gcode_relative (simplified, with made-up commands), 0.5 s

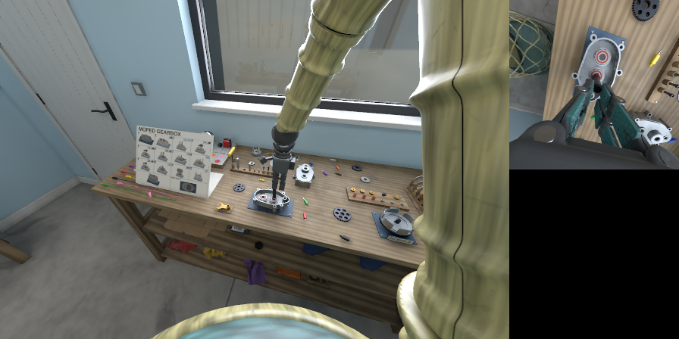R 631 -174 139, 1 0 -100, 93 -37 1, 14. Base. Camera 135 -11 618, 78 -10 -62, -13 -99 0

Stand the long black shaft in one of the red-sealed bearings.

G91 G1 X3.1 Y0.8 Z-1.2 A0.0 B0.0 C0.0 S0.0
